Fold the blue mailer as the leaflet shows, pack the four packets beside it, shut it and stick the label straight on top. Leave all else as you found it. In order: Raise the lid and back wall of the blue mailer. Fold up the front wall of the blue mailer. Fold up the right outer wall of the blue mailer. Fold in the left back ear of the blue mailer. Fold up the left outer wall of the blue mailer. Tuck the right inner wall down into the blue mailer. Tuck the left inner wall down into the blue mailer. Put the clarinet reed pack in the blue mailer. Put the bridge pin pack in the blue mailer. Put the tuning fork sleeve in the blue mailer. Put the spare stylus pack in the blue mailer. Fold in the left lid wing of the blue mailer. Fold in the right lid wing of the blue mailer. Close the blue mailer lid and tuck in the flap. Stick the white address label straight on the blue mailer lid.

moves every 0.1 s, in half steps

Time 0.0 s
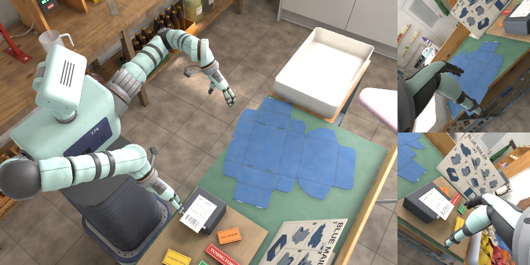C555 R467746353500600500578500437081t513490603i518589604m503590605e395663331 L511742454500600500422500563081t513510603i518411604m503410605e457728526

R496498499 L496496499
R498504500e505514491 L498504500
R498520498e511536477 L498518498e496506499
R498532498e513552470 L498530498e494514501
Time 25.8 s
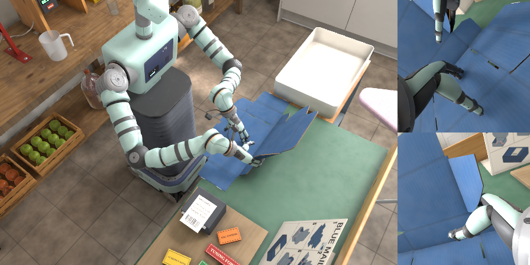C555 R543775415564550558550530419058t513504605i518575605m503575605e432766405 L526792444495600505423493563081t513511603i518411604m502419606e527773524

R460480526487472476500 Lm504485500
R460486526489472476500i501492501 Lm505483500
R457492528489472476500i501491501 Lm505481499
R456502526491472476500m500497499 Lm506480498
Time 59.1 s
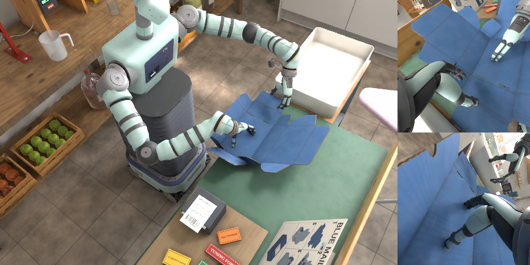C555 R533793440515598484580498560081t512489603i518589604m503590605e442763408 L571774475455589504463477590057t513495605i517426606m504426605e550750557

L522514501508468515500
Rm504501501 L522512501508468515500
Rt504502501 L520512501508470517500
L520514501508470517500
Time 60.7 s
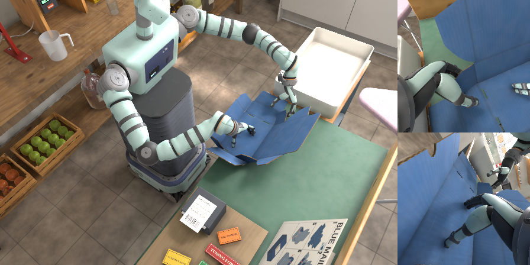C555 R533793440515598484580498560081t513489603i518589604m503589605e442763408 L572780467442577473424461552058t513495605i517424606m504426605e550752559

Ri500498500 L446476480478500472500i501502500
Rt504502501i499497501 L449492462478500472500i501503500
Ri499496501 L453504446481502479500i502504500
Ri500495501 L461516435486504484500i503506500
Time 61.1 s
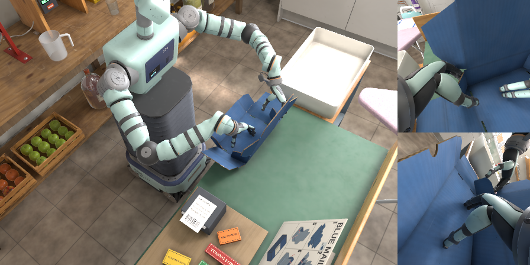C555 R533793440515598484580498560081t515487603i517586605m503588606e442763408 L563778461458581459418485555060t513496605i514420604m503425605e549757563

Rt501504501i501496501m505504500 L472520447491504491500i504509501
Rt500505502i502497501 L482514471i505510501
Rt498505501i502497501 L497498510505506507500i505513502
Ri503497501m498500499 L512484544512506516500i505515502
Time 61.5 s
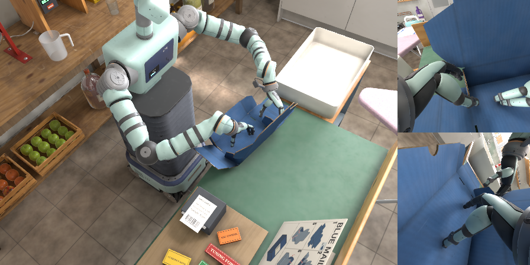C555 R533793441515598485580497560081t516488603i514581605m508592606e442763408 L561779456461582457417490555061t513496605i516420604m503425605e548759560

Rt497505501m496498499 L531476563517504523500i504515501e511470532
Rt497505502 L546480570518502527500i503509500
Rt496505502i504496501m498499500 L537488548515502520500i501500500
Ri504495501 L519494519i499494500
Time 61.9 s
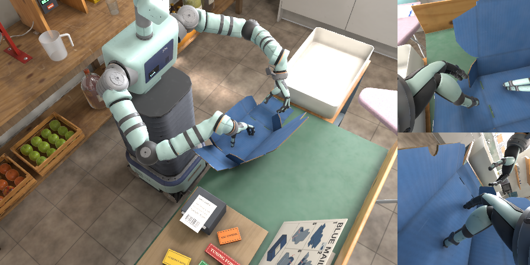C555 R533793441515598485580497560081t514489603i514582605m504590605e442763408 L567775469448578467421471554053t513496605i520434605m504426605e550752566

Rt497505501 L506498503i498492500
Ri505494502
Ri505493502 Li499497500
Rt498504501
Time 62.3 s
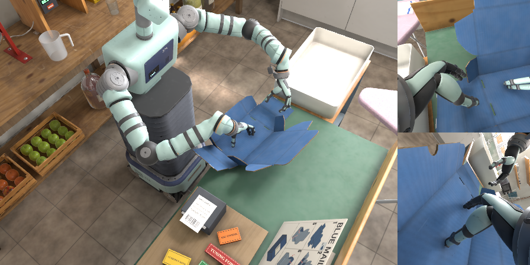C555 R533793441515598485580497560081t512491603i515581606m504590605e442763408 L568775470447578468422470554057t513496605i518426605m504426605e550752566

Ri506493502
L504502501
Rt499503500i506493501
Rt499502500i506493501
Rt500502500i507494501
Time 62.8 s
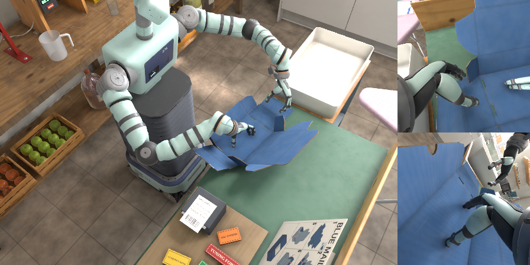C555 R533793440515598485580497560081t511491603i516581606m504590605e442763408 L568775470447578468422470554057t513496605i518426605m504426605e550752566

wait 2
Rt501502500
hold
Rt501502500i507494501
Rt501503500
hold
Rt501503500
hold
Rt502502500
Rt502502501i506493501
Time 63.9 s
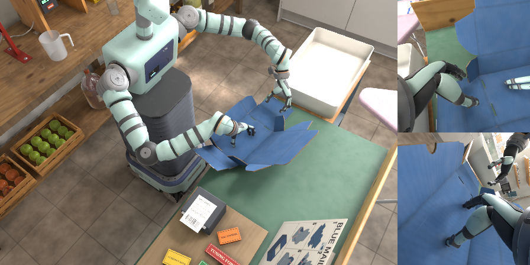C555 R533793440515598485580497560081t512491602i517582606m504590605e442763408 L568775470447578468422470554057t513496605i518426605m504426605e550752566

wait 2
Ri506493502
hold
Rt503503500i506492501
L500500500
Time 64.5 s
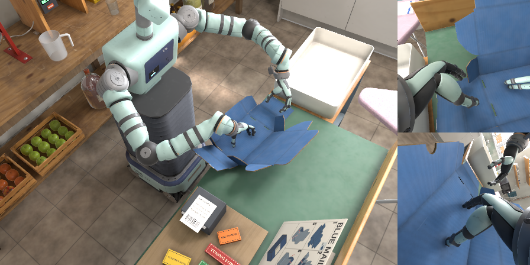C555 R533793440515598485580497560081t512492603i517582606m504590605e442763408 L568775470447578468422470554057t513496605i518426605m504426605e550752566

Ri506493501
hold
Rt503502501
Ri506492502
hold
Ri506492501
Ri506493501
hold
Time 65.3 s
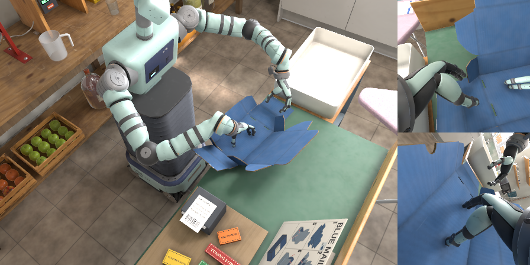C555 R533793440515598485580497560081t513492603i518582606m504590605e442763408 L568776470447578468422470554057t513496605i518426605m504426605e550752566

Ri506494501
hold
hold
Rt504502500
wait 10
Rt504501500
hold
hold
hold
hold
hold
hold
hold
Ri505493501
hold
L504496503t500504500i500496500m500496500
L521490519500502498500t500509500i500491500m500491500
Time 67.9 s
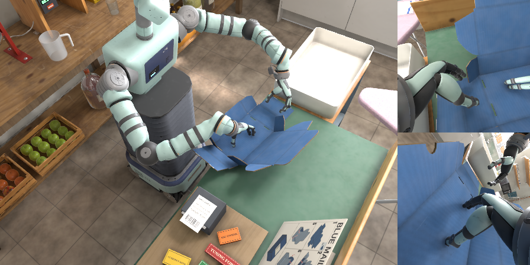C555 R533793440515598485580497560081t513492602i518582606m504590605e442763408 L569775470447578468422470554059t513496605i518425606m504425605e550752566

Ri505492501 L539484536503506494500t500514499i500489500m500486500
L530492527508512489500t500511498i500491499
Ri505492502 L513504506511518481500i500494499
Ri505492502 L507508497511520477500
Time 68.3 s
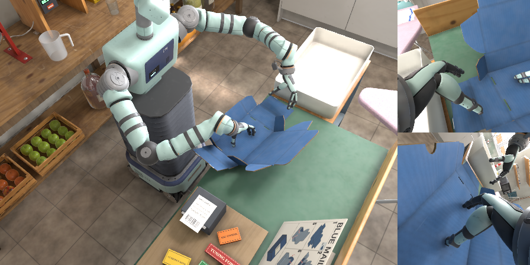C555 R533793440515598485580497560081t513492602i518581606m504590605e442763408 L575774475452584476424474560081t513510603i518413605m504412606e551749567

L507508497512520475500m500499500
L507508497512522475500
L505510497511522477500
Ri505493501 L505510497511520477500
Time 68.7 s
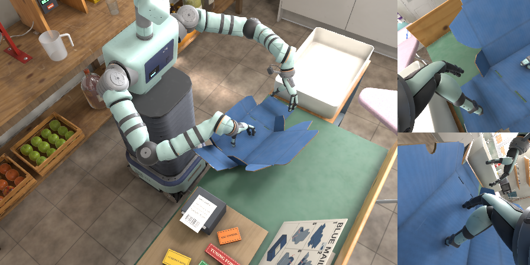C555 R533793440515598485580497560081t513492602i517581606m504590605e442763408 L576777475465593491431481570081t513510603i518411604m504411606e551749563

L507510497512520475500
L505510497512522475500
L504510499511522477500
L506510499511520477500
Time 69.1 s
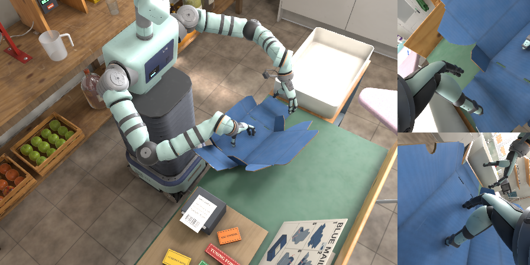C555 R533793440515598485580497560081t513492602i518581606m504590605e442763408 L578780475482598504440486579081t513510603i518411604m504411606e551749561

L504512499509518479500
L502526498506512487500
L500542500
R497518504 L500548500
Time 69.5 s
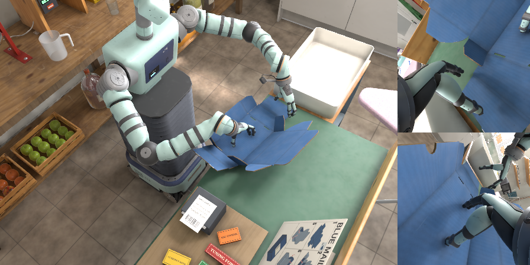C555 R533793440515598485580497560081t513492602i518581606m504590605e442763408 L579786474493599510446488584081t513510603i518411604m504411606e550751560

R497514504 L500544502
L493526509
L483508518
R497514504497494506500 L483502520500496500500m500501500
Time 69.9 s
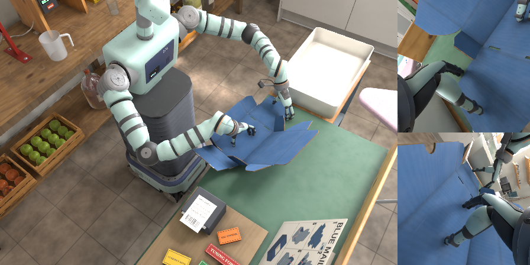C555 R533793440515598485580497560081t515492603i518581606m504590605e442763408 L577792476494599510446488584081t513510603i518411604m503409605e549755563

R501514504497490506500 L489500521500492500500
R503514505497488506500t500501500 L489500521502488502500m500502500
R503514505497486504500 L489500521502488502500
R503514505495484503500t497498501 L489502523502488500500m500504501
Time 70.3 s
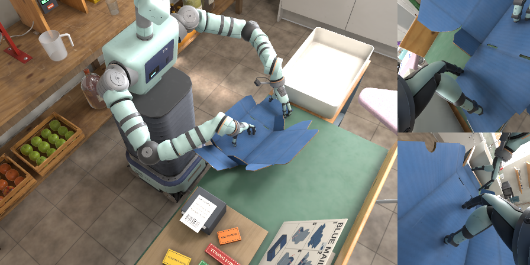C555 R534793441516598486575497566079t516493603i518579607m504590605e443763409 L575792480493599509440489579081t513510603i518411604m504408604e549755567

R504514503495486505500t497497501i504496501 L489502523502488500500
R504516501495488505500i503497500 L489502519502490502500m499506501
R504516501495492505500t499499500 L492502513502492502500m499507502
R502518500i501497500 Lm499509502
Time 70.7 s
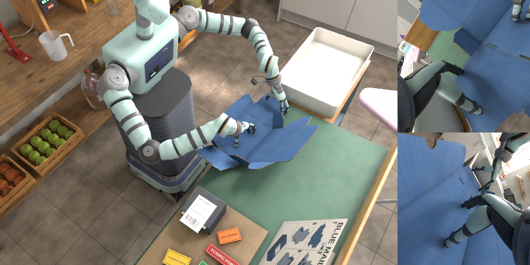C555 R535792441517598487570497572081t513490603i521579606m504590605e445762409 L572792484493599508434489575081t513511603i518411604m504406604e549754570

R500520500i501497501 L500498502m499510502
R500522498i500497501 L504474501500502502500m499511502
R500524498i500497501 L502448500497506504500m499512502
L484442512493514503500m500506501
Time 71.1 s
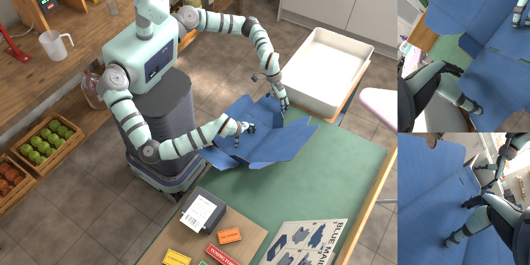C555 R535793441517598488569496572081t513490603i520579607m504590605e444762409 L572786484492599508436489576081t513511603i518411604m503415606e550751571

Ri499497500 L464448525489520504500m500497500
R502524498i499497500 L457452530489524504500m500495499
Ri498498500 L459456530489524504500
Ri498497501 L475472518493516503500m500498499
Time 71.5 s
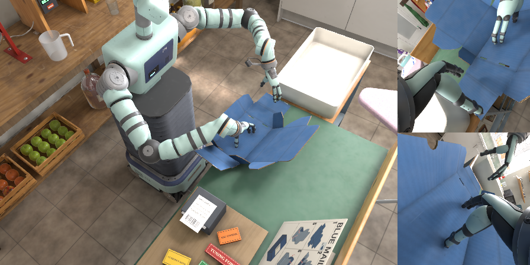C555 R535793442518598488569496572081t513489603i519579606m504590605e444763410 L563775490491600501450495586081t513510603i518411604m503412605e549747581

hold
hold
hold
Ri499498500 L502500498500500502500
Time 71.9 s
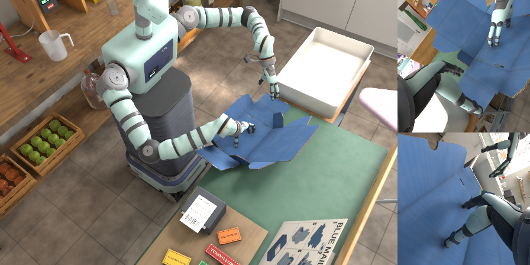C555 R535793442518598488569496573081t513490603i518579607m504590605e444763410 L562774490491600500452495588081t513510603i518411604m503411605e549747582

Ri498499500
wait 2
Ri498500500
R505524497
hold
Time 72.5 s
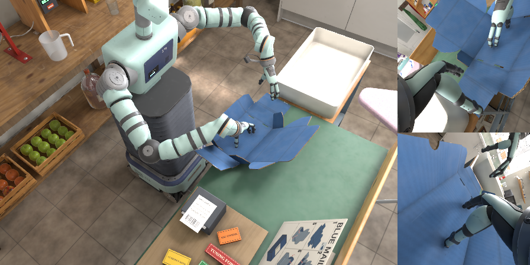C555 R535793442518598488569496573081t513490603i517580606m504590605e444763410 L562774490490599500452495588081t513510603i518411604m503411605e549747582

Ri499499500
hold
Rt499500500i499500500
hold
Ri500499500
hold
Ri500499500
hold
Ri500499500
Rt501500500
hold
Ri501498501
hold
Ri501497501
hold
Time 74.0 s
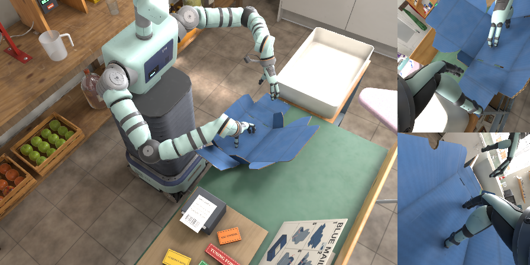C555 R535793441518598488569496572081t513489603i517580606m504590605e445763410 L562774490490599500452495588081t513510603i518411604m503411605e549747582

Ri500497501
hold
Ri500497501
Rt500501500
hold
Ri501498500
Ri501499500
hold
Rt500501500i501499500
hold
Rt500502500i500499500
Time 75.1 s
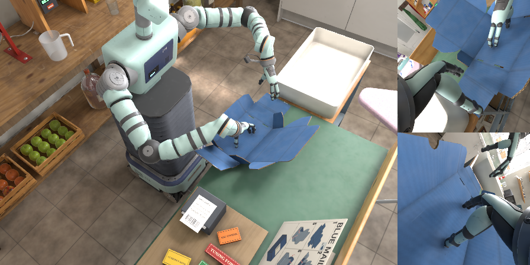C555 R535793441518598488569496572081t513490603i518581606m504590605e444763410 L562774490490599500452495588081t513510603i518411604m503411605e549747582

L502500500500504500500t500491501i500506501m500504500
Rt500503500 L500496500495516503500t500490501i500512501m500510500
Rt500503500 L498494498493528507500t500491501i500513500m500513500
Rt501504501 L498494498493532507500t500493501i500505500m500507501e497518495
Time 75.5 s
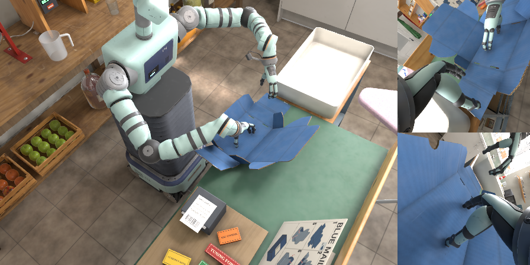C555 R535793441517598488569497572081t512491602i517581606m504590605e445763410 L562773490487599499466497594065t513501604i518424605m503422605e549748582

Ri500498500 L498494498493532505500t499494500i500504500m500506500
Ri500497501 L498496500492532501500t500494500i500503500m500501500
Rt501503500 L497500504491530495500t500485500i499511500m500504500
Ri500496501 L495506509490524486500t500496500i500503500m500502500
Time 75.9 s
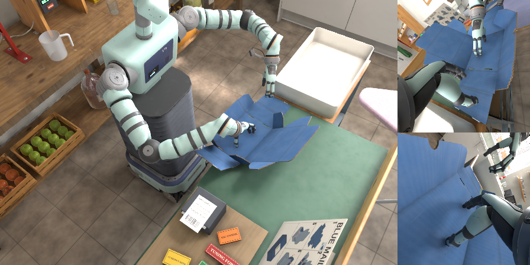C555 R535793441517598488569497572081t513492603i517581606m504590605e445762410 L561773490489599495489504599050t513490605i518430605m503425605e548751582

Rt501503501 L494512513491520478500t500503500i500498500
L494512515490518474500
L494512515488520474500
Rt502503501 L496514514490520474500
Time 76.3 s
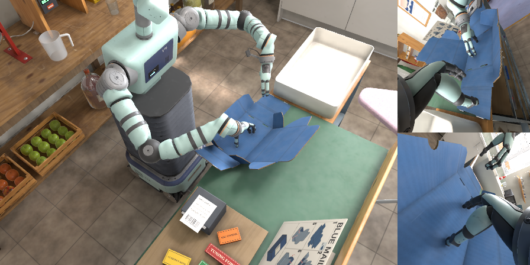C555 R535793442517598488569497572080t512492603i517580606m504590605e445762410 L559776493507599487505513599056t513495605i518426605m503426605e544756589

Rt502502500 L496514514490518474500
Ri501497501 L494514513488520474500
L494514515490520474500
L494514515490518474500
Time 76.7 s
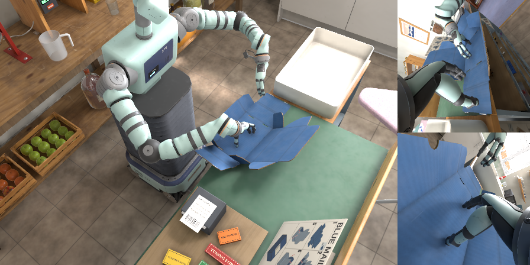C555 R535793441517598488569497572080t513493603i518581606m504590605e445762410 L558779496525594476523518596057t513496605i518426605m503426605e540762595

L496514516488518474500
Rt502501500 L496514516488520474500e468536524
Ri500497500 L496514514490520474500
L496516514490518474500
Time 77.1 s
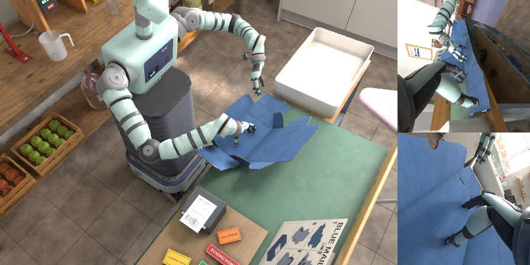C555 R535793441517598488569497572080t513493603i518581606m504590605e445762410 L557781499539585463541520589057t513496605i518426605m503426605e533769601

Ri500498500 L496516516490518474500
L496516516490520472500
L496516514490520472500
L496514514488520474500
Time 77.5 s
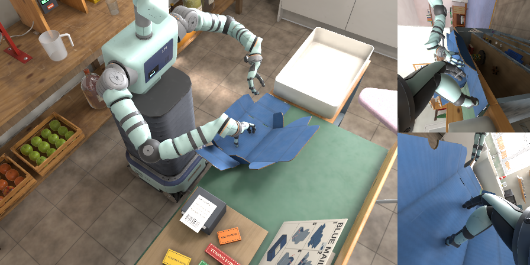C555 R535793441517598488569497573080t513492603i517581606m504590605e445762410 L556785503548572450558517580057t513496605i518426605m503426605e525774606

Ri501497501 L491518519489518476500
Rt503501500 L470536528494512485500
Ri500496501 L449546527e435532529
L445530492500500498500
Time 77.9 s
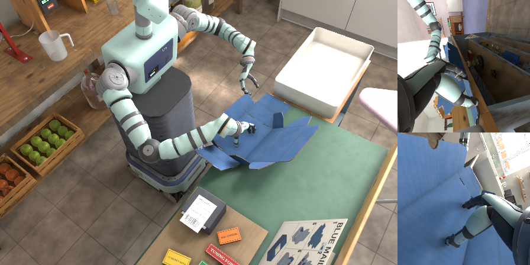C555 R535793441517598488569497573080t513493602i517581606m504590605e445762410 L548792507551565443565514575057t513496605i518426605m503426605e514781611

L456504455
L494478446
L528460450
L531454444503502507500
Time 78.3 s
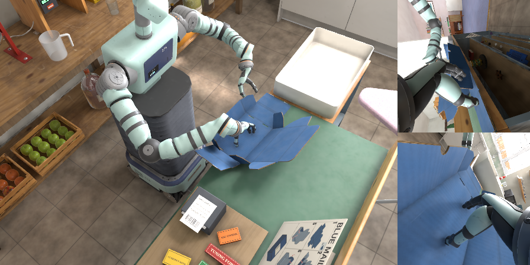C555 R535793442517598488569497573080t514493602i517580606m504590605e445762410 L548787496551565444565514575056t513496605i518426605m503427605e519783603

L514456435506502511500m500499500
Rt501501500i501497500 L488468431512502514500e560484424
L465484434514504514500m500497500
L445504447508502511500m500494501
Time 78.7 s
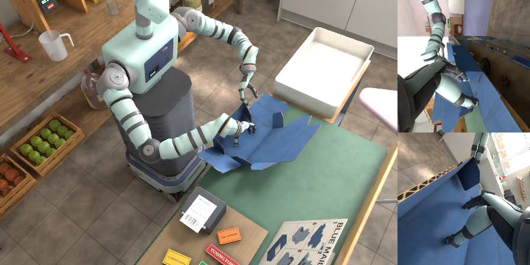C555 R536793441518598488569497572077t514493602i516576606m504590605e445762410 L544782482544574449565514575051t513496605i517434606m503430605e533778588

L437518462503502507500i500493500m500493501
Rt499498501 L455516477i501488500m500493501
Rt498497501i503507501 L489506490i501485499m501495500
Rt498497501 L531492509500498498500i501484499
